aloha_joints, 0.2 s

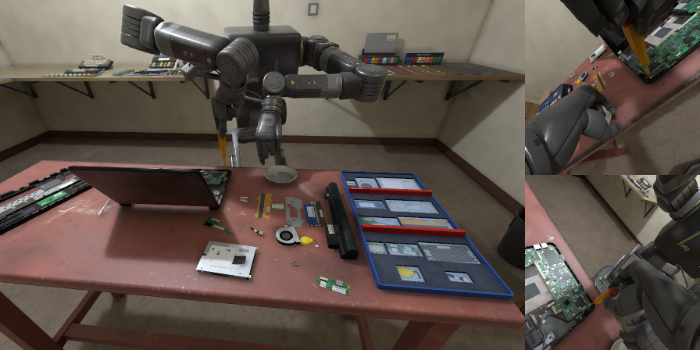R joints 119 27 -113 85 128 -109 -137, 452 -186 143, 4 -9 -99, -97 -23 -1, 8, tips 15 30 124, 15 60 126, 7 45 63, -10 43 56, -22 41 51. L joints 88 15 -90 113 42 -84 80, 450 -63 42, 0 0 -100, -94 33 0, 9, tips 15 -30 125, 15 -64 126, 6 -43 75, -10 -40 66, -21 -39 60. Torso joints 174. Base. Camera 1098 -164 399, -83 12 -54, 16 99 -2
[1.538, 0.265, -1.579, 1.969, 0.725, -1.459, 1.393, 0.10, 0.015, -0.030, 0.125, 0.015, -0.064, 0.126, 0.006, -0.043, 0.075, -0.010, -0.040, 0.066, -0.021, -0.039, 0.060, 2.078, 0.470, -1.966, 1.489, 2.230, -1.907, -2.389, 0.08, 0.015, 0.030, 0.124, 0.015, 0.060, 0.126, 0.007, 0.045, 0.063, -0.010, 0.043, 0.056, -0.022, 0.041, 0.051, 0.174, 0.000, 0.000, 0.000]

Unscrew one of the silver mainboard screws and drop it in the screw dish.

[1.536, 0.265, -1.581, 1.967, 0.723, -1.458, 1.394, 0.10, 0.015, -0.029, 0.124, 0.015, -0.064, 0.126, 0.006, -0.044, 0.074, -0.010, -0.039, 0.066, -0.021, -0.039, 0.059, 2.102, 0.488, -2.013, 1.450, 2.343, -1.835, -2.224, 0.00, 0.016, 0.039, 0.122, 0.017, 0.050, 0.123, 0.007, 0.045, 0.063, -0.010, 0.043, 0.056, -0.022, 0.041, 0.051, 0.175, 0.000, 0.000, 0.000]
